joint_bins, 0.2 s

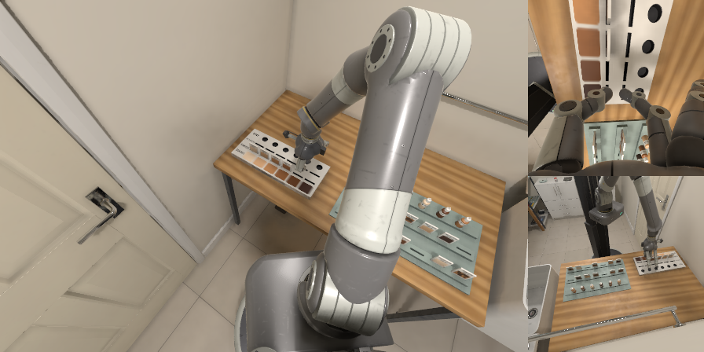R joints 21 38 18 115 -42 31 55, 566 -68 112, 9 -8 -99, 77 -63 12, 10, tips 0 -18 176, 30 123 159, 0 16 178, -30 125 157. Torso joints 798. Base. Camera 10 150 894, 55 -5 -84, -9 -100 0

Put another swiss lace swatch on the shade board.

150 122 127 140 131 118 110 18 128 128 128 128 129 127 128 128 128 128 128 128 128 128 128 128
